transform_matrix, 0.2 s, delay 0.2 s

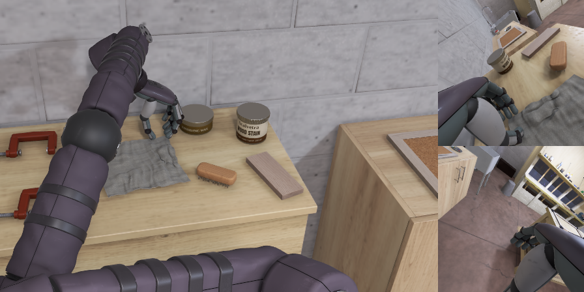R 556 95 1063, 0 0 -100, 100 0 0, 114, tips 15 -24 137, 21 109 141, 4 109 141, -13 110 136, -28 111 118. L 222 866 940, 0 0 -100, -93 -36 0, 23, tips 15 -23 139, 21 -61 140, 4 -61 141, -12 -62 136, -28 -65 120. Camera 338 -277 1725, 2 81 -58, 100 0 4
right matrix: 0.001 1.000 -0.002 0.556 1.000 -0.001 -0.002 0.095 -0.002 -0.002 -1.000 1.063; gripper: 0.114; thumb: 0.015 -0.024 0.137; index: 0.021 0.109 0.141; middle: 0.004 0.109 0.141; ring: -0.013 0.110 0.136; little: -0.028 0.111 0.118
left matrix: 0.361 -0.933 -0.002 0.222 -0.933 -0.361 -0.002 0.866 0.001 0.002 -1.000 0.940; gripper: 0.023; thumb: 0.015 -0.023 0.139; index: 0.021 -0.061 0.140; middle: 0.004 -0.061 0.141; ring: -0.012 -0.062 0.136; little: -0.028 -0.065 0.120

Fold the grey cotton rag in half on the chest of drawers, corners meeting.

right matrix: 0.001 1.000 -0.001 0.557 1.000 -0.001 -0.001 0.095 -0.001 -0.001 -1.000 1.063
left matrix: 0.367 -0.930 0.000 0.221 -0.930 -0.367 -0.003 0.866 0.003 0.001 -1.000 0.912; gripper: 0.024
